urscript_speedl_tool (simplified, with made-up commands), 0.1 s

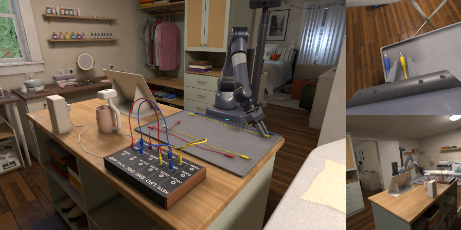R 448 448 950, 44 80 -41, -69 0 -73, 23. Base. Camera 470, 0 34 94, 100 1 0

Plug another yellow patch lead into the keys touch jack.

speedl(in_tool([0.000, 0.000, 0.000, -0.01, 0.01, -0.01]), a=5)
rq_move(255)
set_base([0.000, 0.000, 0.00])
